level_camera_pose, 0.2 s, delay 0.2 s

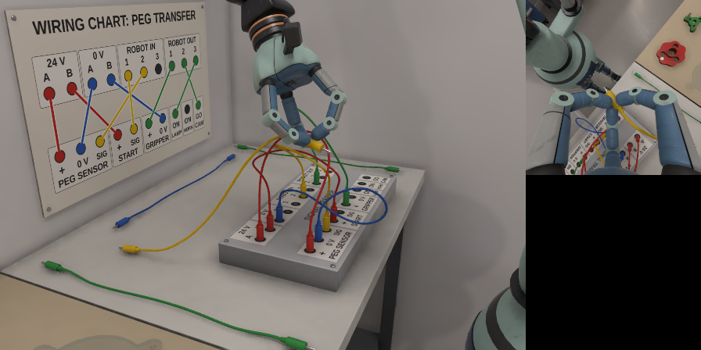R 64 190 609, 32 81 -50, -86 47 20, 9, tips 0 -11 130, 12 5 132, -12 5 132. Base. Camera 436, 0 36 93, 100 1 0
R516548402532581450414547520009t500500500i500500500m500500500 B500500500

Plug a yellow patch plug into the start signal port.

R531546423498577436401505509000t500500501i490499493m510499494
